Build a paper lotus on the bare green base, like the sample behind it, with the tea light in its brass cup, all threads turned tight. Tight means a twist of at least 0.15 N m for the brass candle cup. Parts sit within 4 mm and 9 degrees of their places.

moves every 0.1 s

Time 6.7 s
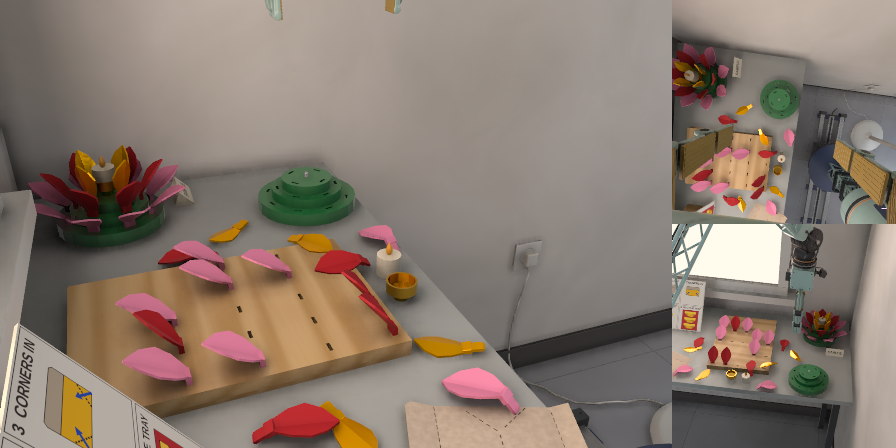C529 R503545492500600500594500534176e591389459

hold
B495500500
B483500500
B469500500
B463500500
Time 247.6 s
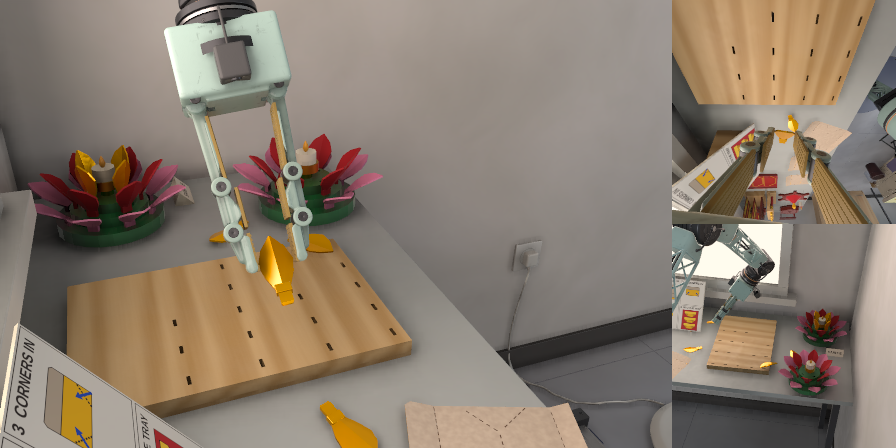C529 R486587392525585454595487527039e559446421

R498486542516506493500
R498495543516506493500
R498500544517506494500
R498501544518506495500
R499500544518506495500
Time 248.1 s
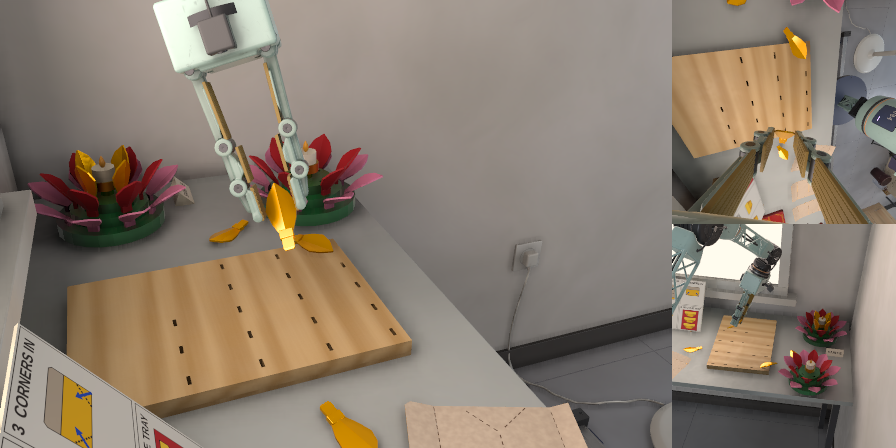C529 R485584416530593477595471508039e560445423

R498501543518506496500
R498502543518506496500
R498501544519506497500
R498502544519506497500
R498500544519506498500
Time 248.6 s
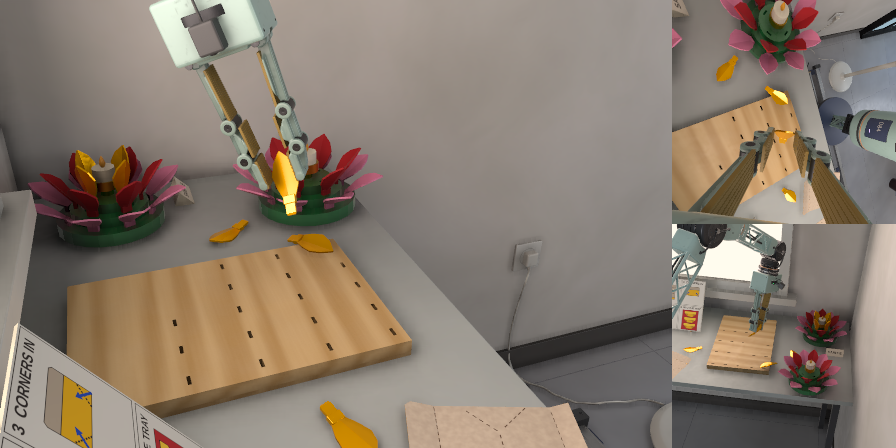C529 R484585440534594502593467486039e558448424

R498501544519506498500
R499501544519506499500
R498501543520506500500
R498501543520506500500
R497501543519505500500
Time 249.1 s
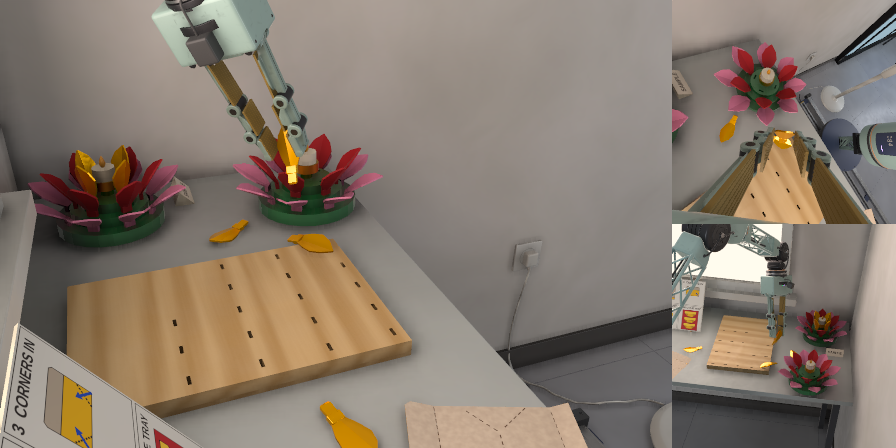C529 R483585464537589527589474463039e555452426

R497501544519505500500
R498501544520505501500
R498502543520505502500
R498505542520505502500
R498512540519504502500
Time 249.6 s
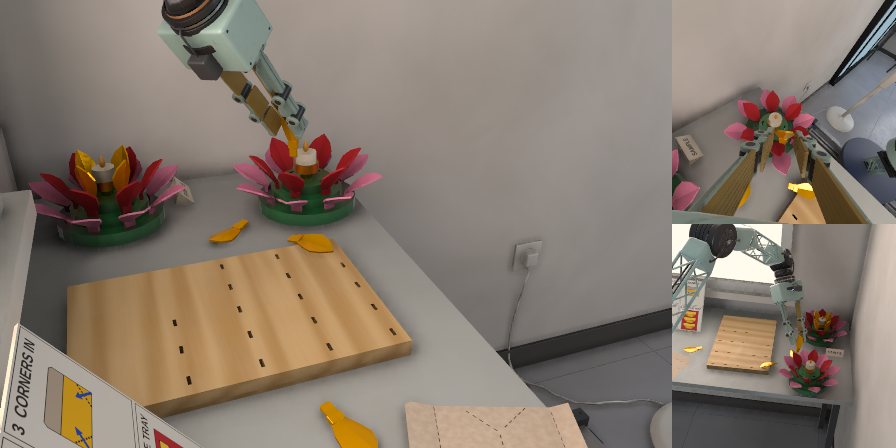C529 R481586487539577550585492447039e549459428

R499527529514502501500
R500536516509501501500
R499532506
R499521501
R500510500
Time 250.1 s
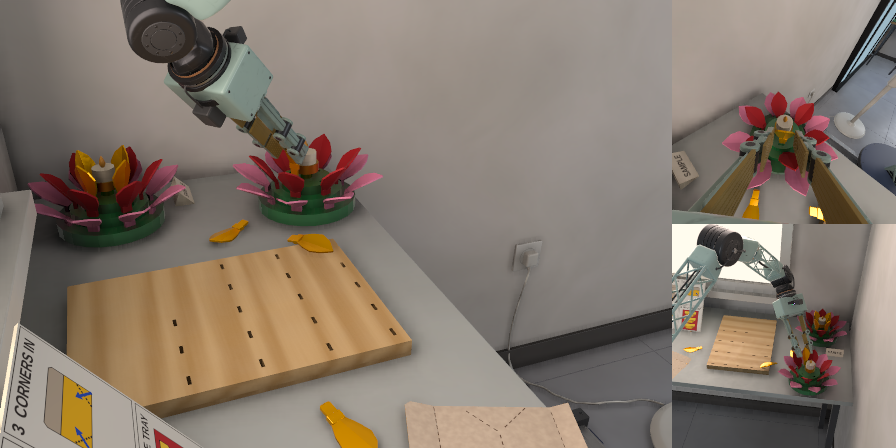C529 R481600494539572557583498445039e542469430

hold
hold
hold
hold
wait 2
R500500500499500501500
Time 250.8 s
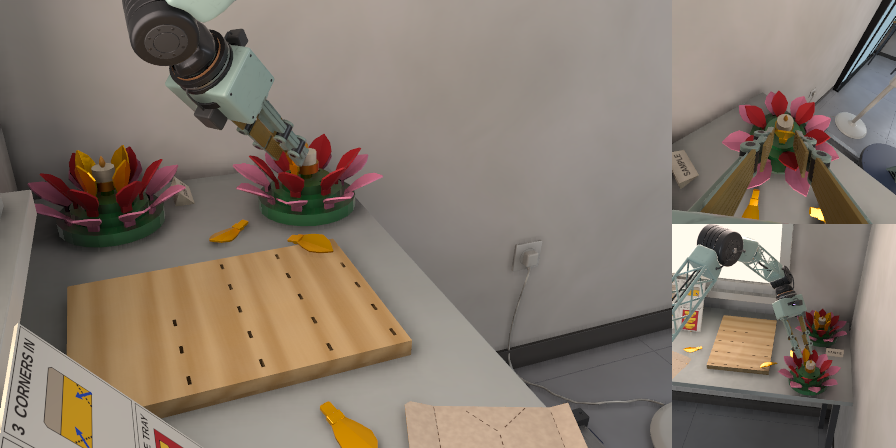C529 R481600494539572558584499445039e542469430

R500501500498500502500
R500502500
hold
R499504500
R500505500
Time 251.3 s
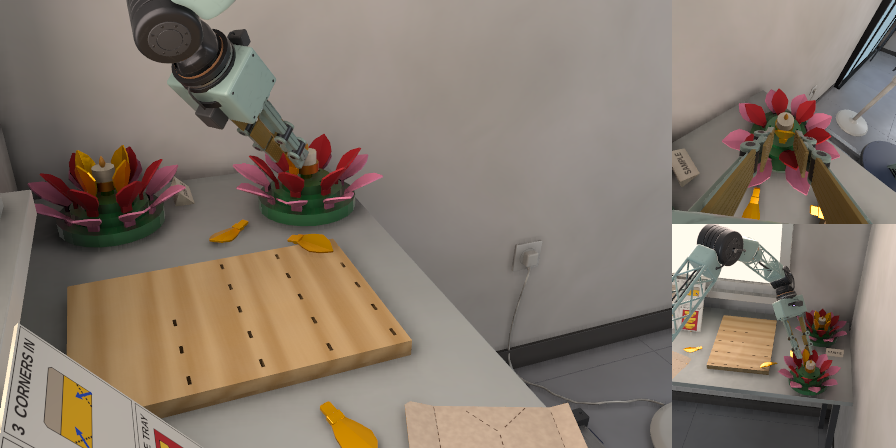C529 R481601494537574556584499445039e543468431

R500507500
R500507500
R500508500
R500507500
R500504500
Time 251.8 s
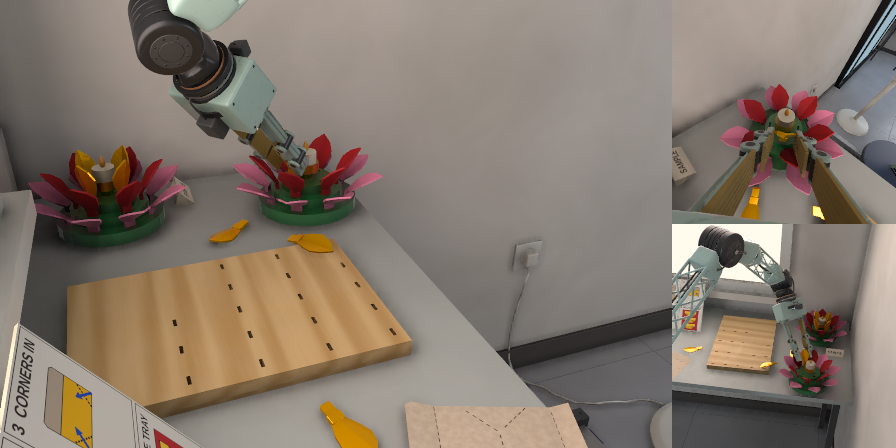C529 R481605494537574556584499445039e541470431

hold
hold
R500495500
R500489500
R500486500
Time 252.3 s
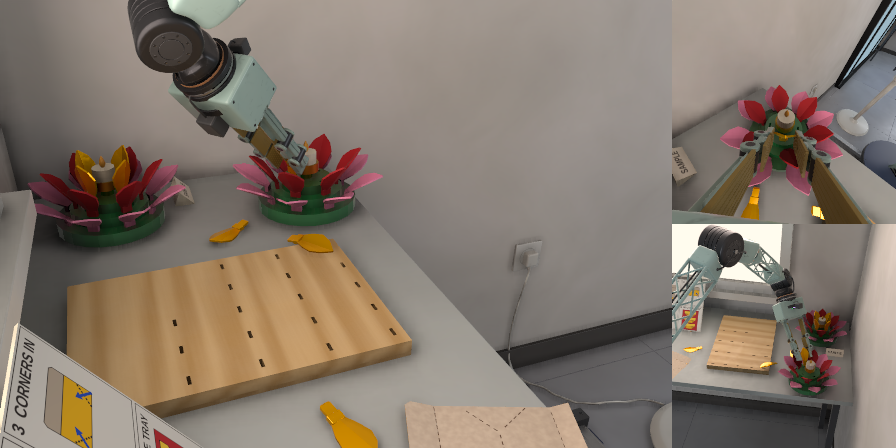C529 R481603494537574556584499445039e542469431

R500488500
R500493500
hold
hold
R500500500
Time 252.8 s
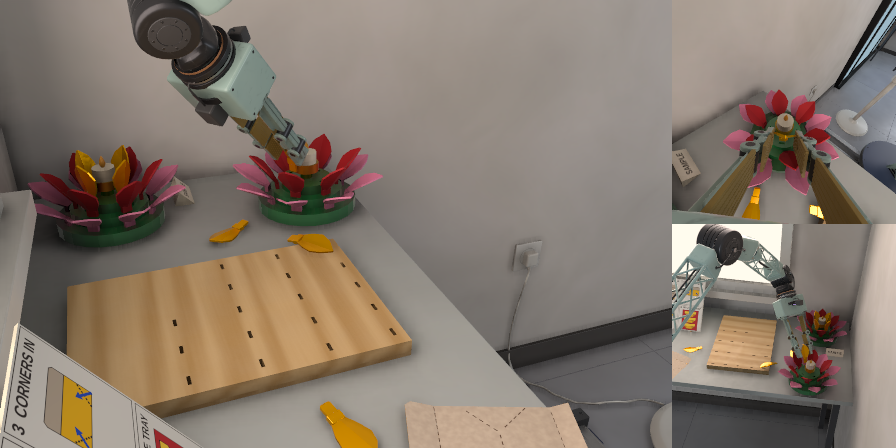C529 R481600494537574556584499445039e543467430

hold
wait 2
R501501501498500501500
R501503502496499502500
R503506504494499504500
R503508505492500505500
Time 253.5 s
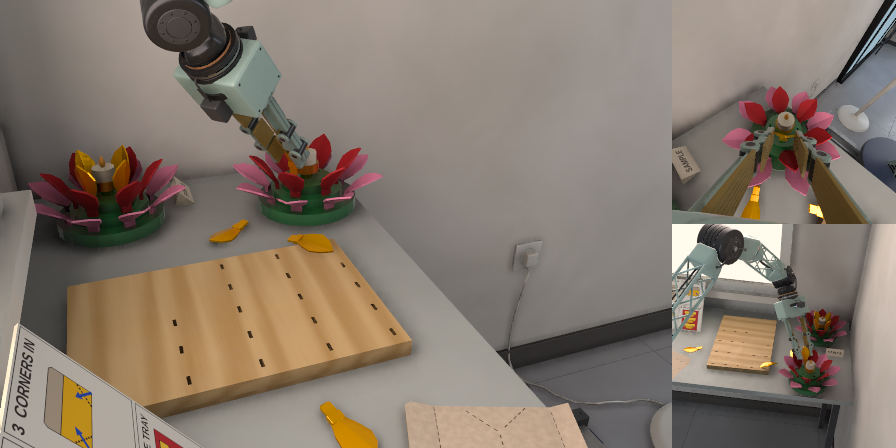C529 R482602495534578552584499446039e545465433

R503506505493500505500
R502504503495500503500
R501501501497500502500
hold
R500500500
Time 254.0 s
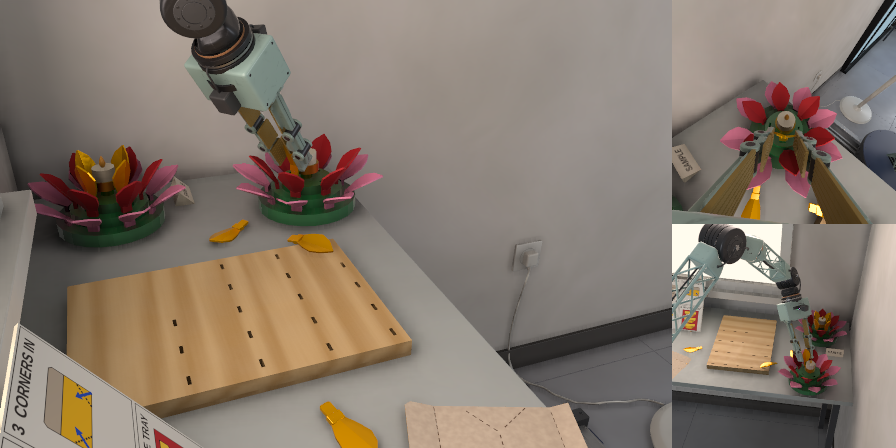C529 R482603496531583547584499446039e548462436

hold
hold
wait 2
R500503500
R500505500
R500506500
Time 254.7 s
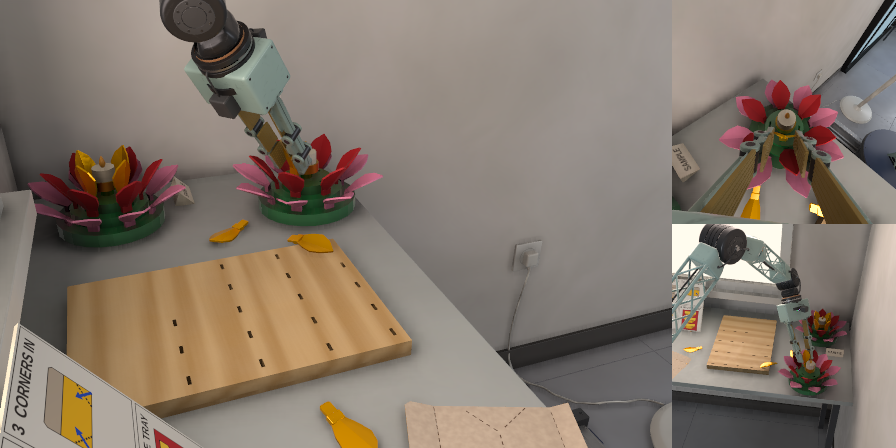C529 R482605496531583547584499446039e548462436

R500505500
R500506500
R500507500
R500506500
R500504500
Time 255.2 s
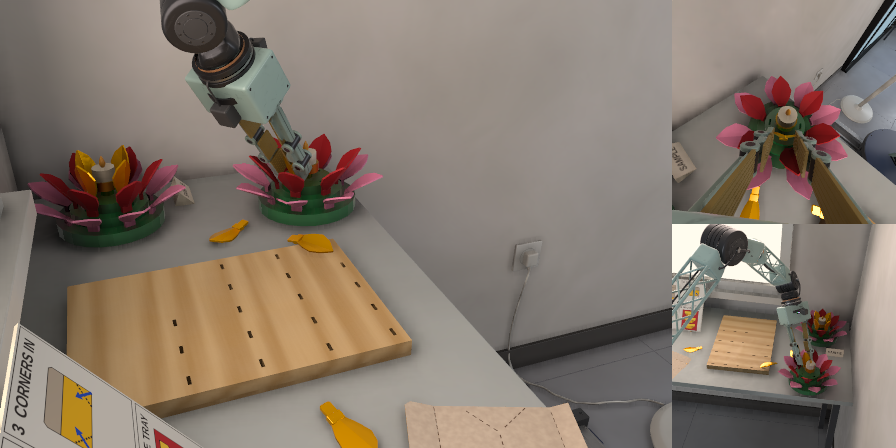C529 R482608496531583547584499446039e547464437

R500502500
hold
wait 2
R500500500500500500506
hold
hold
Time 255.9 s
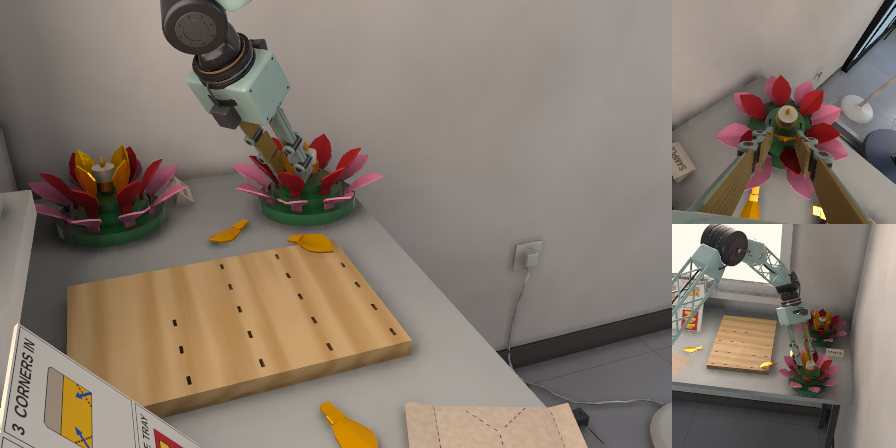C529 R482608496531583547584499446045e546465437

hold
hold
hold
R498494497
R495487492
R492478484
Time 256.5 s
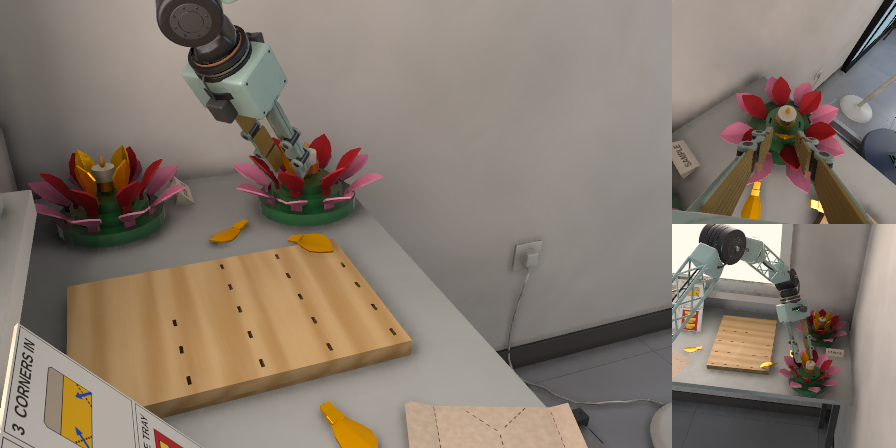C529 R481604494531583547584499446045e547463436

R491474476499498500500
R497483463496493499500
R505498452494488499496
R510507447493486500500
R511508447493486500495
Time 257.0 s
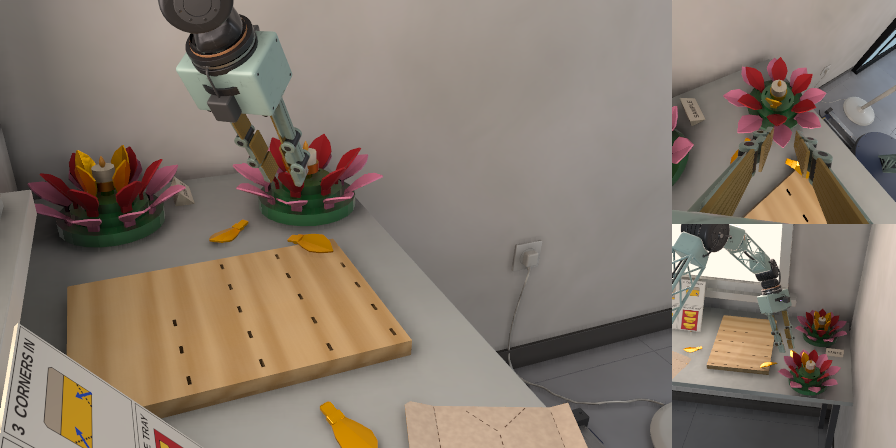C529 R482600470522586545593495463040e553453423

R511508447493486500500
R510509446492485499500
R511509447492485499500
R511510447493485500497
R512510447493485500500
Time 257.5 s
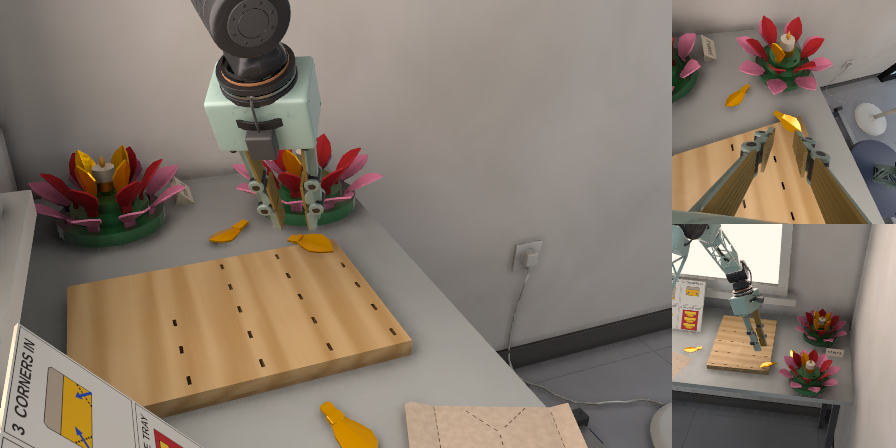C529 R489606441509591541600493493037e561444408

R511509446493485500500
R510509447494485500500
R510509447494485501496
R511509447495485501500
R511509447495484501500
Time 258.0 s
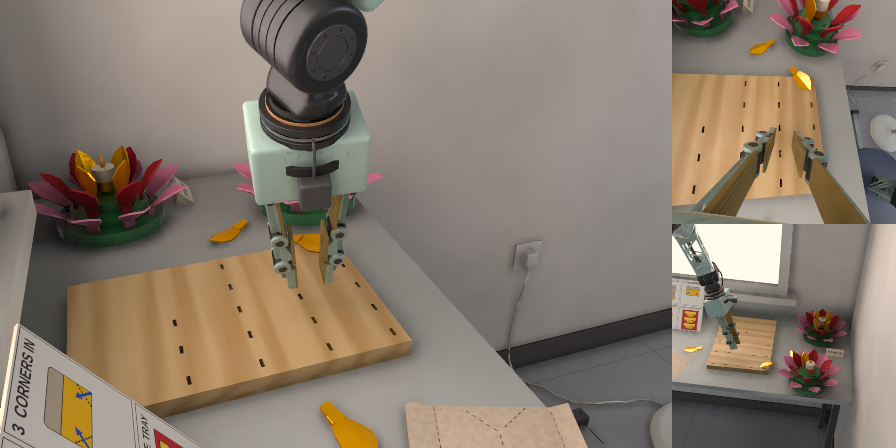C529 R495610415498593537598494520033e568438393

R510509446496484500500
R511509447496484501497
R511510447497484501500
R512509448497484501500
R510509449498485501500
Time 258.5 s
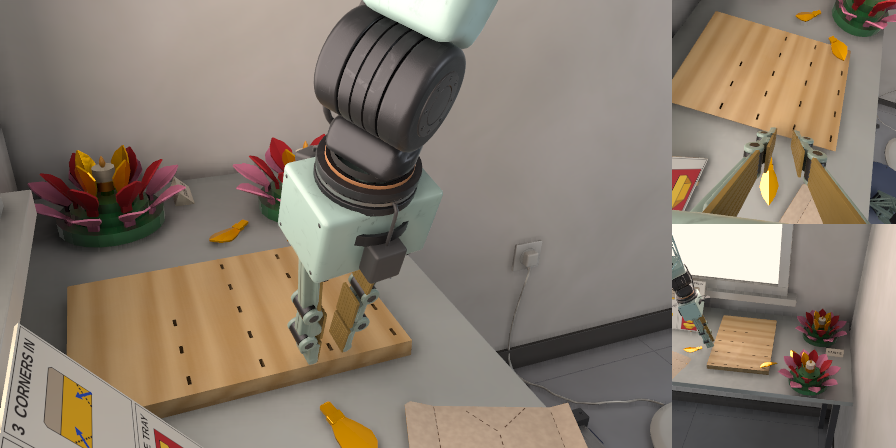C529 R502615383484594531585498552030e574436377

R509508455498487501500
R507507466498490501500
R504504481498494501500
R501502492498497500500
hold
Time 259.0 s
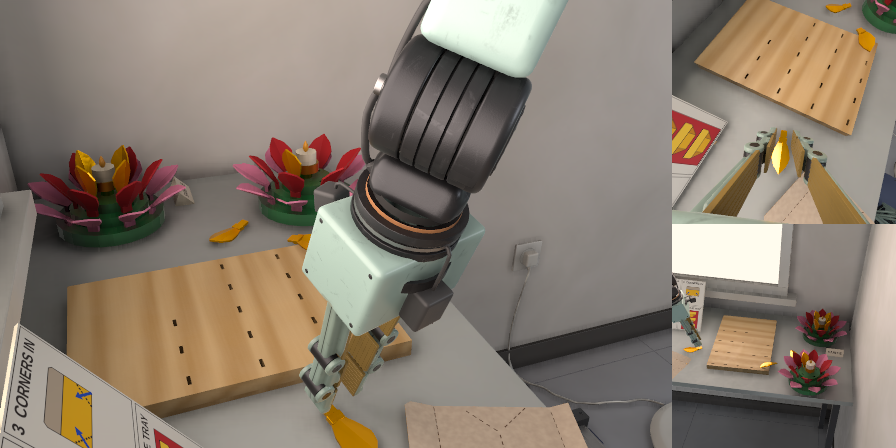C529 R504618370478594527578500563030e577436368

hold
R500500500
hold
hold
hold
R499504501
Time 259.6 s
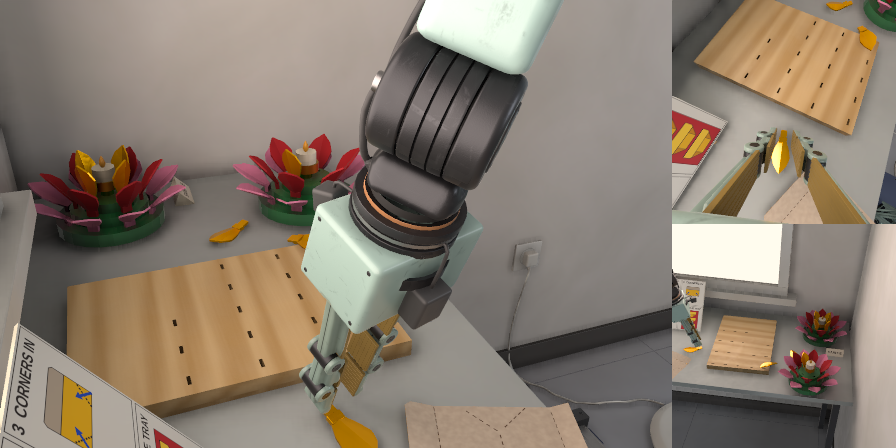C529 R504618370478594527578500563030e577436369

R498509503
R496515504
R495517505
R496514504
R498509503
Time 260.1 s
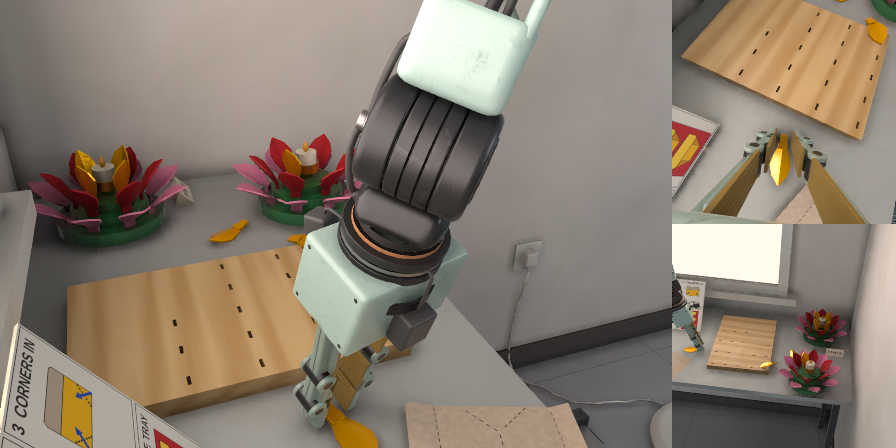C529 R502625372479594527578500563030e571441368

hold
R500501500
hold
hold
R500501500500500500497
